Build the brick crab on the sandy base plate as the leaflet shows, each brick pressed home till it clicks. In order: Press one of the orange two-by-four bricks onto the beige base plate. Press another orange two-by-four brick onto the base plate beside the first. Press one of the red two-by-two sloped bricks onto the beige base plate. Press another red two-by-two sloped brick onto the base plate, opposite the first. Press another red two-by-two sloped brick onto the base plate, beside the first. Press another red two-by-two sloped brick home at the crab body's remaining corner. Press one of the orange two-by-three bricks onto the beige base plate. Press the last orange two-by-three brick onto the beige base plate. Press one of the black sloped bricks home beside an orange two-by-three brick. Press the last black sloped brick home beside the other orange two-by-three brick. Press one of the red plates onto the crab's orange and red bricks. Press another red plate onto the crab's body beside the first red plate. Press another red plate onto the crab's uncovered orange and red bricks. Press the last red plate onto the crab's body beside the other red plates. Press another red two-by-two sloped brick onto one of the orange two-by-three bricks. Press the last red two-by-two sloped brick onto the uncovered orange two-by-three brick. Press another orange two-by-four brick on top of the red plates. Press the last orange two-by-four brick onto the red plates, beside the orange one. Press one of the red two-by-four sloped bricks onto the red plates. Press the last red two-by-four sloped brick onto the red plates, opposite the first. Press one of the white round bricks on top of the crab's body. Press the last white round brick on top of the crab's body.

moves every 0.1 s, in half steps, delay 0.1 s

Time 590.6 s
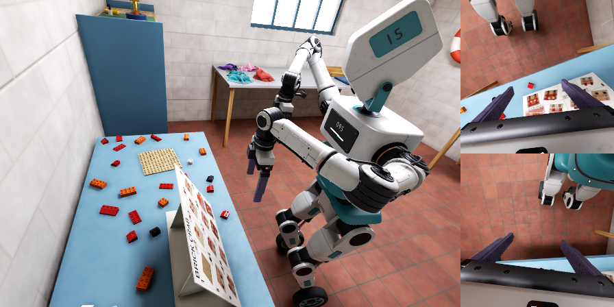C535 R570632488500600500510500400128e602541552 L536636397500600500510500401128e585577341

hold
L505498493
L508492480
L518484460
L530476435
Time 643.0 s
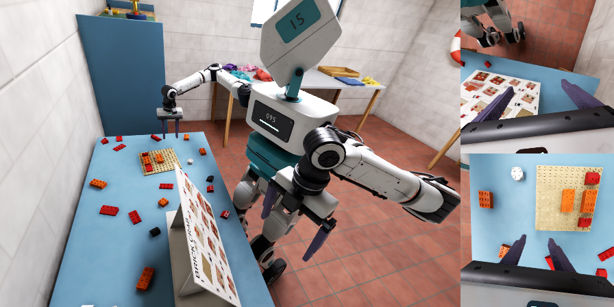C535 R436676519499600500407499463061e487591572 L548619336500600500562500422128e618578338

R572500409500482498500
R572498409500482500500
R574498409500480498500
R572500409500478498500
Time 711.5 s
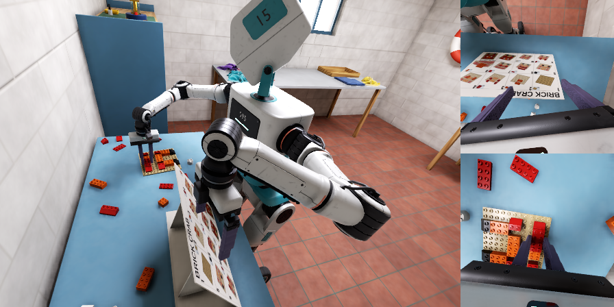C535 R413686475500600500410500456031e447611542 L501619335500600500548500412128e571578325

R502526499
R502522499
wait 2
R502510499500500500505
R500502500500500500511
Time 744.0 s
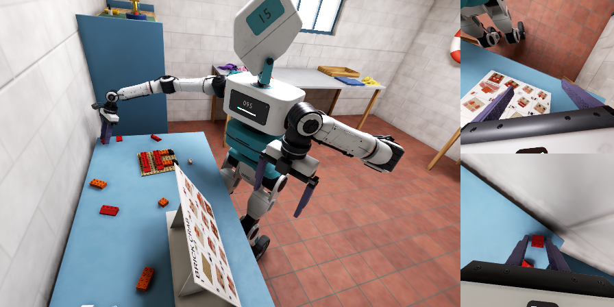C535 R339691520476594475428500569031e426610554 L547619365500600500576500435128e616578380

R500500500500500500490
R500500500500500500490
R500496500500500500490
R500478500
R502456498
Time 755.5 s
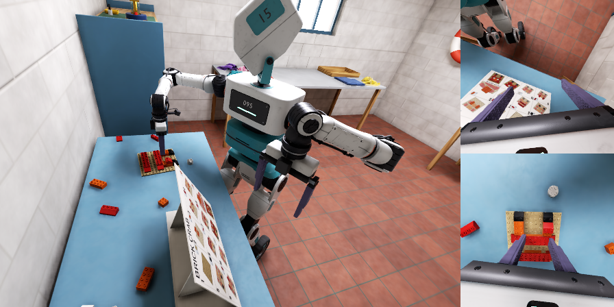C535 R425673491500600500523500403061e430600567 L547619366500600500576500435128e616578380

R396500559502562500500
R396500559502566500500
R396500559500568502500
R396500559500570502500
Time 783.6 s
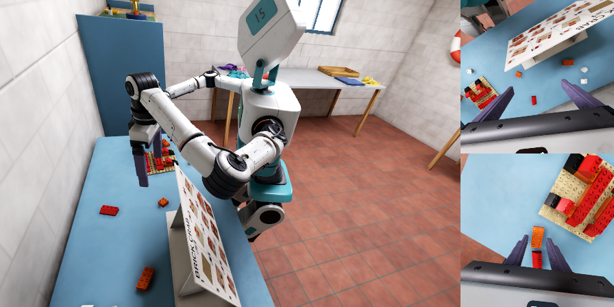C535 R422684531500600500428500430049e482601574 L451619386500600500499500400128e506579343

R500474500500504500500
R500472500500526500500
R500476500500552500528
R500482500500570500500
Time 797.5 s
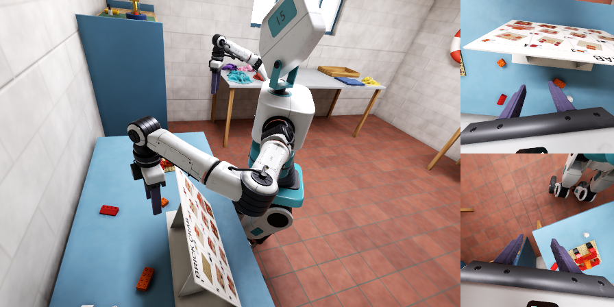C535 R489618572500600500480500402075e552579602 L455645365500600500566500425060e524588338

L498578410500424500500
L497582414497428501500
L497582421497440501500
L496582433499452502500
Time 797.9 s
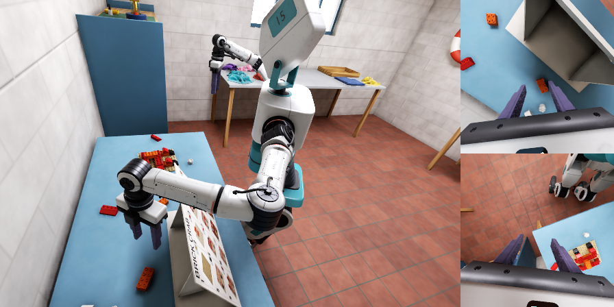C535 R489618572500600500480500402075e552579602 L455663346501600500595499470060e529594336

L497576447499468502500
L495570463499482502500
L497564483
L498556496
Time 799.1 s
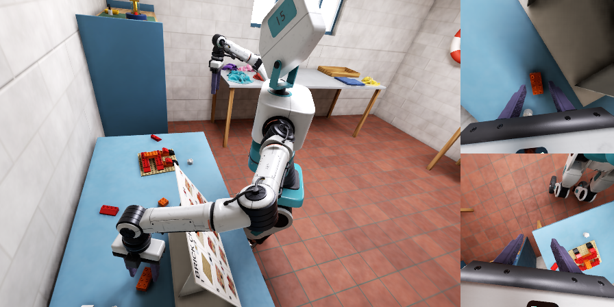C535 R489618572500600500480500402075e552579602 L454685337500600500599500486060e526595337

L500502500500500500486
L499512502500498500500
L499522502
L499528502
L499528502
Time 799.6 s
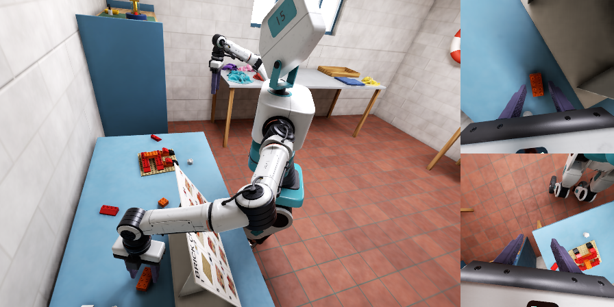C535 R489618572500600500480500402075e552579602 L454689337500600500599500487046e524595338

L500518500
L500506500
hold
L500500500500498500460
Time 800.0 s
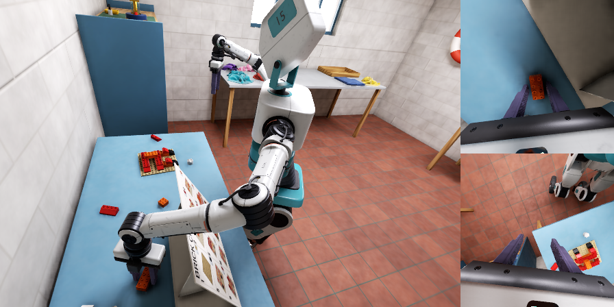C535 R489618572500600500480500402075e552579602 L454691338500600500599500487046e523595338

L500500500500498500460
L500500500500500500460
hold
hold
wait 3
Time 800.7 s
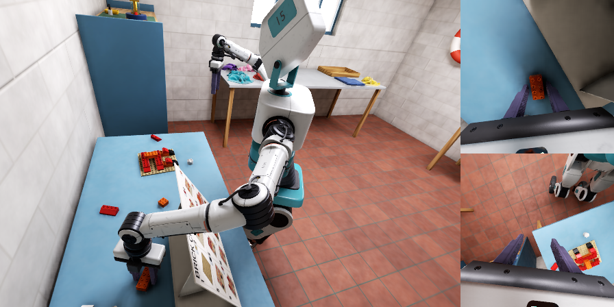C535 R489618572500600500480500402075e552579602 L454691338500600500599500488046e523595338

L500500500500500500462
hold
L500496500
L500476500
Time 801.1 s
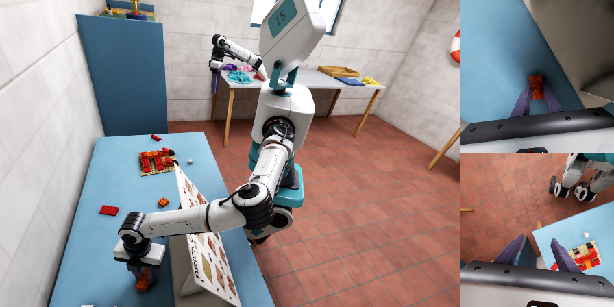C535 R489618572500600500480500402075e552579602 L454691338500600500599500488030e524595338

L500450500
L500426500
L500414500
L500430500
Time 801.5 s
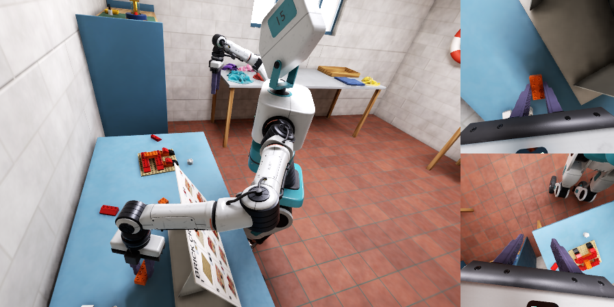C535 R489618572500600500480500402075e552579602 L454676337499600500599501488030e528595336

L500454500
L500478500
L500494500
hold
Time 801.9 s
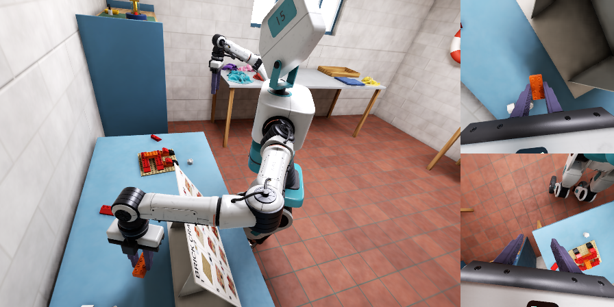C535 R489618572500600500480500402075e552579602 L454670338500600500599500488030e529595336

hold
B501500501
B508500511
B521501528
R494502498 L499504497 B532501543
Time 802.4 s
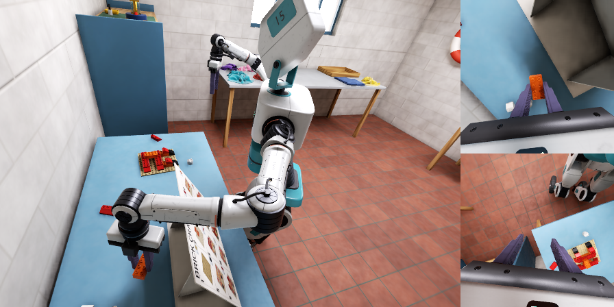C535 R482617569500600500484499401075e543579601 L456669334500600500600500492030e530595335

B536501549
B532501544
B522501529
L501498501
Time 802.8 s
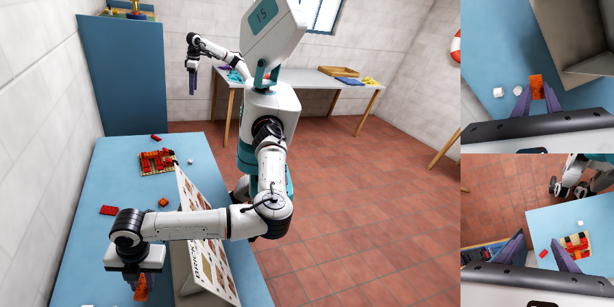C535 R454618558501600500497500400075e511579598 L460670321500600500600500505030e534595333

R506498503 L500496503
hold
L500500500
hold
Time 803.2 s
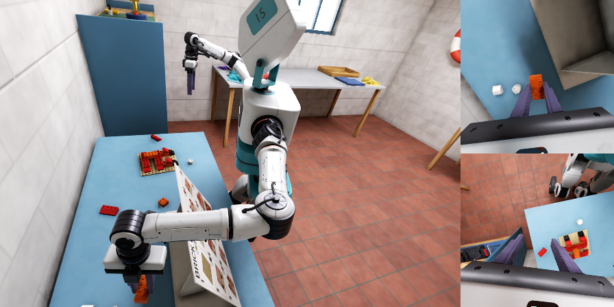C535 R455618558500600500497500400075e512579598 L460670321500600500600500505030e534595333

hold
hold
L492500520500502500500
L480498545500506500500
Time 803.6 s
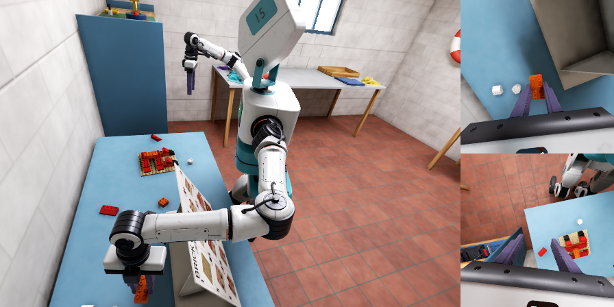C535 R455618558500600500497500400075e512579598 L460670322500600500600500505030e534595333

L467496573500512500500
L459496596500516500500
L457498608500520500500
L457498613503522500500
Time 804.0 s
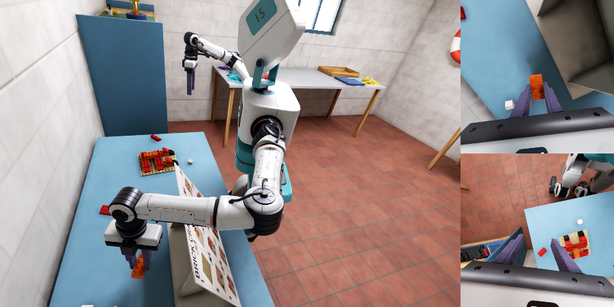C535 R455618558500600500497500400075e512579598 L451669343500600499600500492030e525592334

L458496615503524500500
L461498614501528501500e433478525
L466498616501530501500
L468496616500530500500
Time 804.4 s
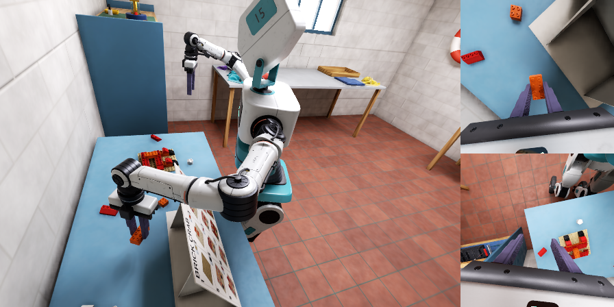C535 R455618558500600500497500400075e512579598 L442669368500600500596500472030e510588339

L473498617500530500500
L474498618503530500500
L474498618503532500500e428486553
L476500617501532501500e430484560
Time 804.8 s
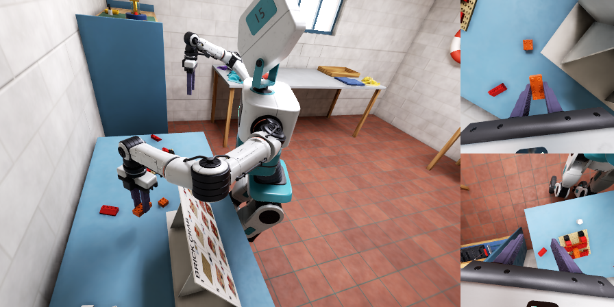C535 R455617558500600500497500400075e512579598 L436668395501600500586499450030e494585350

L476498617501532501500e433490566
L476498617501532501500e434496573
L474498618501532501500e436496583
L474498618501530501500
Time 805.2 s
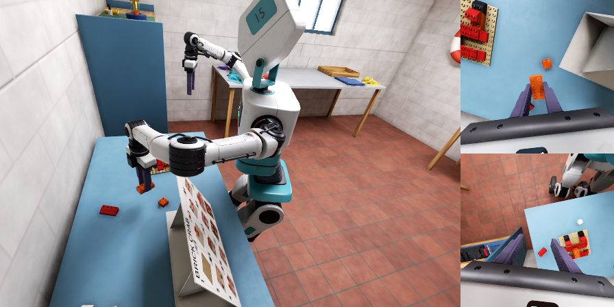C535 R455618558500600500497500400075e512579598 L430668421500600500571499430030e479583367

L476498620501528501500
L477500618501528501500
L476500617501526501500
L476498617501524501500
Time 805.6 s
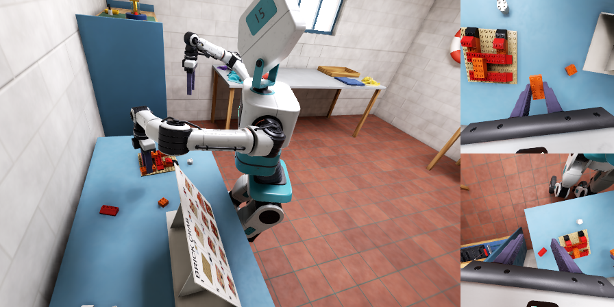C535 R455618558500600500497500400075e512579598 L425668448501600500555500416030e468585389

L474500615501522501500
L475502611500518503500
L478510600500512503500
L480520586500508503500
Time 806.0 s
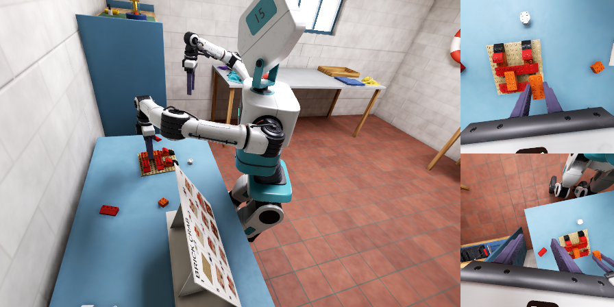C535 R455618558500600500497500400075e512579598 L420669473501600500542499409030e465590414

L486532553
L492540523501502501500
L494530503
L497516497
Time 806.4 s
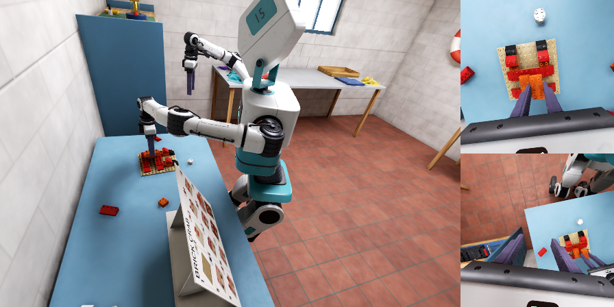C535 R455618558500600500497500400075e512579598 L418676481500600500540500408030e466595424

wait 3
L500500500
hold
hold
L497520500
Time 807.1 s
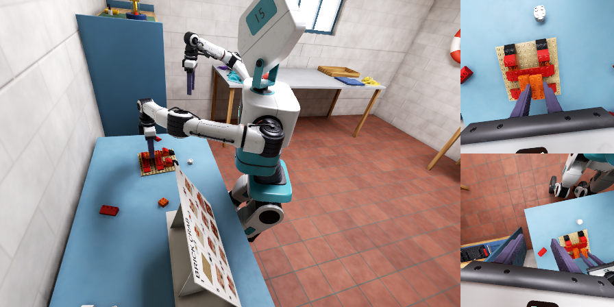C535 R455618558500600500497500400075e512579598 L418676480500600500540500408030e466596423

L496538502
L499532507499500501500
L500522508
L499526504
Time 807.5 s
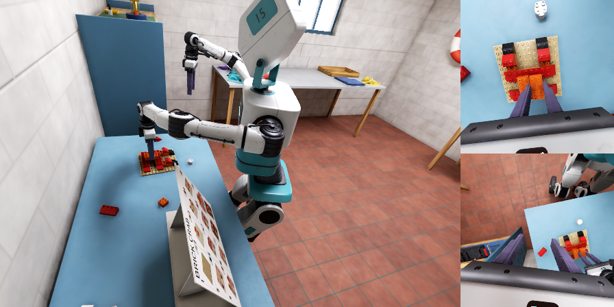C535 R456617558500600500497500400075e512579598 L418680481499600501540501409030e466598425

L497528500
L497524497
L498524496
L501536496
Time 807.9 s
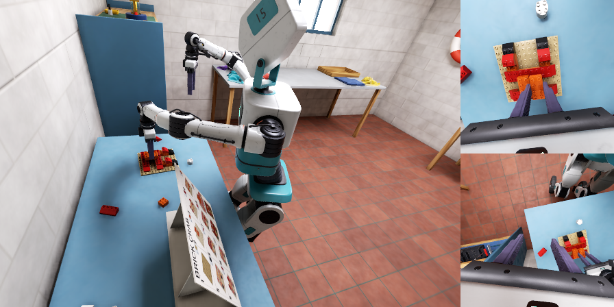C535 R456617558500600500497500400075e512579598 L417680481499600501540502408030e466598425

L503548497
L503550497
L503550497
hold
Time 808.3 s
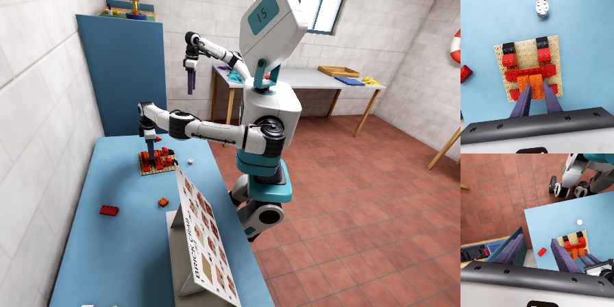C535 R456617558500600500497500400075e512579598 L417680481498600503540504409030e466598424

hold
L503526497
L501504499
L501500499
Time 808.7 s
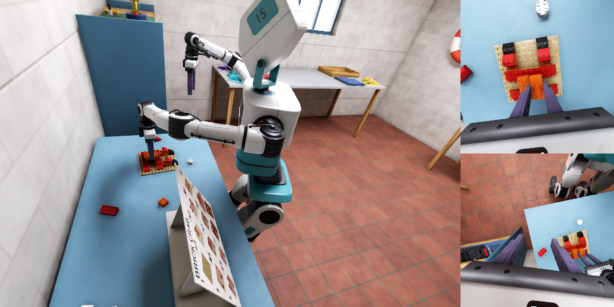C535 R455618558500600500497500400075e512579598 L417680481499600501540501408030e466598425

hold
hold
hold
hold
L500488497
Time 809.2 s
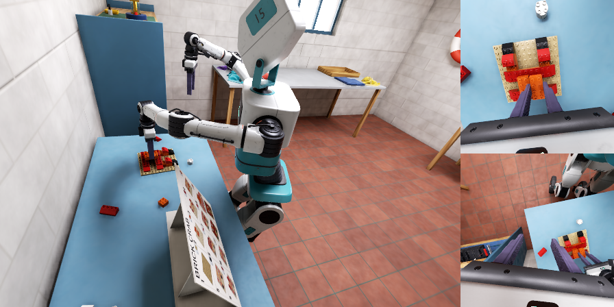C535 R455617558500600500497500400075e512579598 L417680481500600500540500408030e466598426

L501474490
L502468463
L503470432e492466421
L504480408e494468407
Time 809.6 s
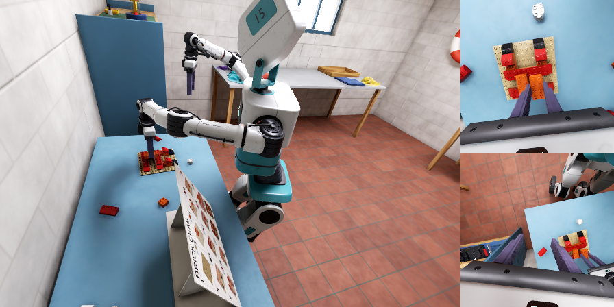C535 R455618558500600500497500400075e512579598 L418674475499600500540500408030e465592415

L505492398
L508502398
L507510405
L503522423
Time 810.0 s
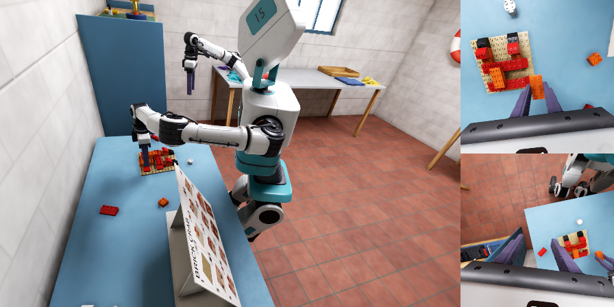C535 R455618558500600500497500400075e512579598 L419673456499600500540500408030e466589399

L501534443
L502546469
L501554490
L500554500
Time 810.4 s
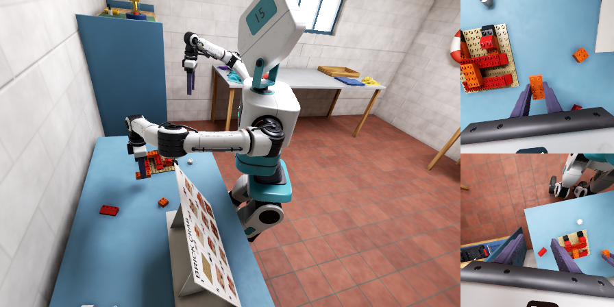C535 R455618558500600500497500400075e512579598 L419681443500600500540500408030e467594389

L500548503
L500534500
L500518500
L500508500
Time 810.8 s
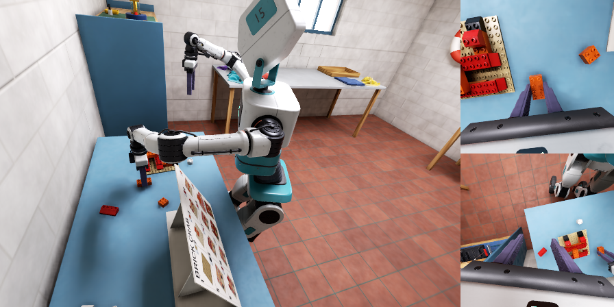C535 R455618558500600500497500400075e512579598 L419690443500600500540500408030e467598390

L500504500
L500502500
hold
hold
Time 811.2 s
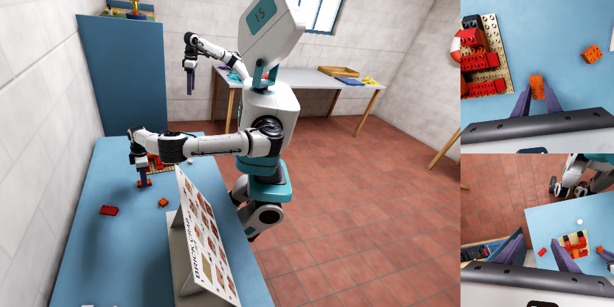C535 R455618558500600500497500400075e512579598 L419691443500600500540500408030e467599391

L500500500500498500505
hold
L500500500500500500512
hold
hold
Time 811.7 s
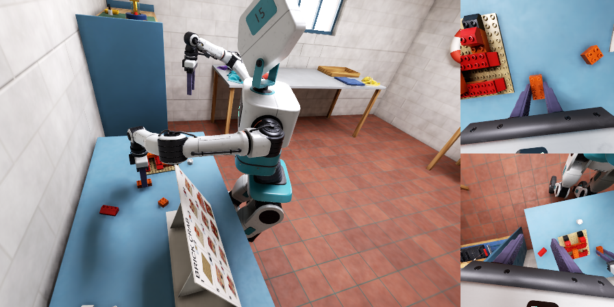C535 R455618558500600500497500400075e512579598 L419691443500600500541500409038e467599391

hold
L500486500
L500464500
L500448500500492500500
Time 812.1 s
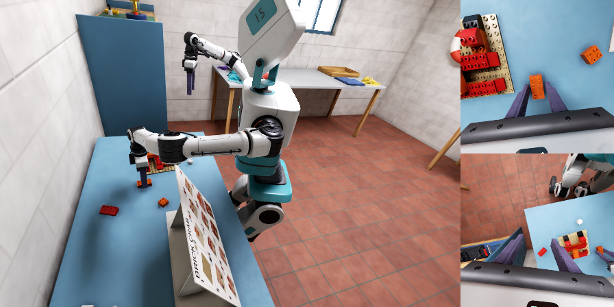C535 R455618558500600500497500400075e512579598 L419689443500600500541500409042e467597390

L500442500500474500500
L500452500500452500500e500464500
L500470500501428499500e499472504
L500484500501414499540e499486504
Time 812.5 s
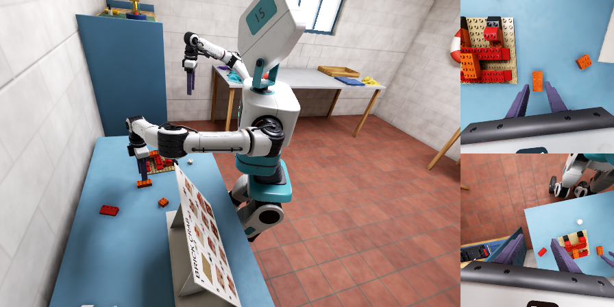C535 R455618558500600500497500400075e512579598 L419678443499600500564500423042e468590389

L500490500500410500540e500494500
L500492500500410500540e499496501
L500494500500410500533e499490504
L500498500500410500500
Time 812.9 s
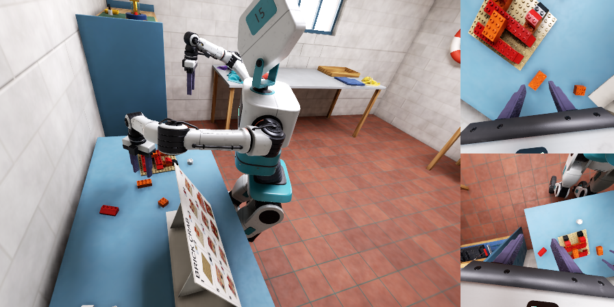C535 R455618558500600500497500400075e512579598 L419676443500600500598500482082e468588389

L500506500500410500500
L500524500500430500500
L500544500500464500500
L500546500
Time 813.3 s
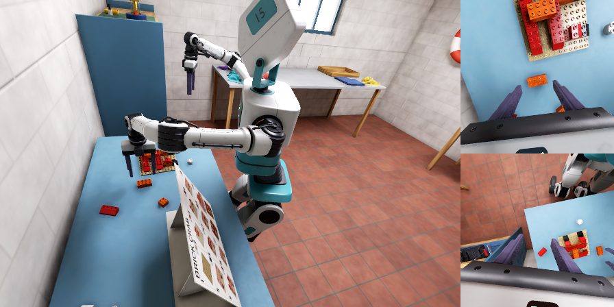C535 R455618558500600500497500400075e512579598 L419679443500600500592500539083e467590390

L500530500
L500514500
hold
hold
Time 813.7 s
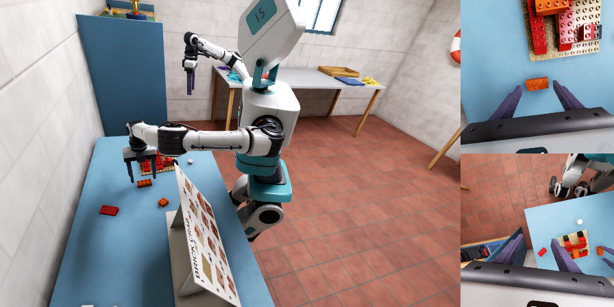C535 R455618558500600500497500400075e512579598 L419685443500600500591500541083e467592391

hold
L500510500500500500494
L501522501
L501530501
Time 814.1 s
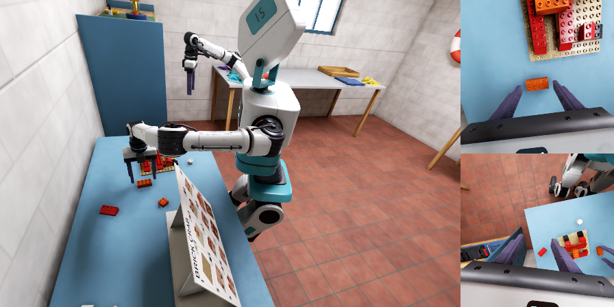C535 R455618558500600500497500400075e512579598 L419686443500600500591500541083e467593391

L500528500
L500518500
hold
hold
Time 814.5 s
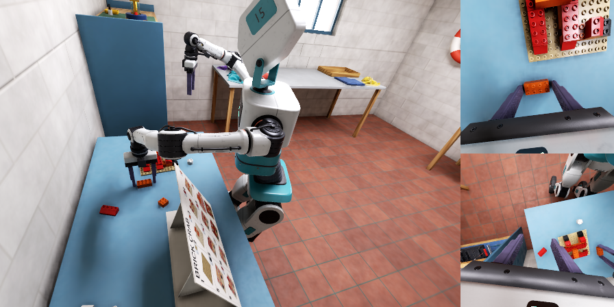C535 R455618558500600500497500400075e512579598 L420691443500600500591500540077e467596392

L501500501500500500460
L500500500500500500460
L500500500500500500490
L500500500500500500490
